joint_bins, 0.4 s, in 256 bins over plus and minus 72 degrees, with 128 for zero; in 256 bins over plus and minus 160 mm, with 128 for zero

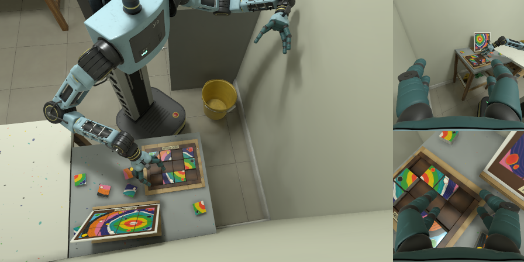R joints -33 42 20 129 35 -61 111, 422 -383 849, 62 -3 -78, -9 -100 -3, 74, tips 19 -46 131, 19 45 131, -19 45 131, -19 -46 131. L joints 33 49 5 81 -62 92 -144, 521 314 1130, 30 -93 -23, -94 -32 9, 112, tips 19 66 131, 19 -66 131, -19 -66 131, -19 66 131. Torso joints 693. Base. Camera 652 -490 1939, -17 33 -93, 80 59 6

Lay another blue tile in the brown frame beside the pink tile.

110 134 153 103 185 140 58 171 128 128 128 128 128 128 128 128 128 128 128 128 128 128 128 128 128 128 128 255 128 128 128 128 128 128 128 128 128 128 128 128 128 128 128 128
